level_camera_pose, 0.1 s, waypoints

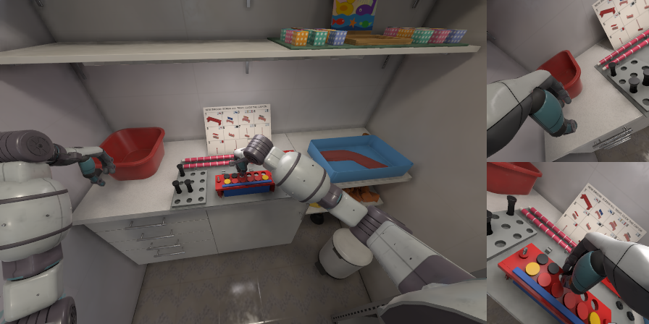R -9 564 559, -1 100 4, -33 -4 94, 11, tips 23 41 152, 30 70 152, 6 76 154. L -535 459 430, 0 100 -1, 13 -1 -99, 43, tips 21 -26 153, 30 -89 155, 6 -90 154. Base. Head -8 42. Camera 1551, 0 67 74, 100 0 0
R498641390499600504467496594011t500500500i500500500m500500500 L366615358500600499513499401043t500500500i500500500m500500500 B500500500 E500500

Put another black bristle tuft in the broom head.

R498641390499600504467496594014t500499500i500502500m500501499 L366615357499600499513499401043 B499500500 E502500
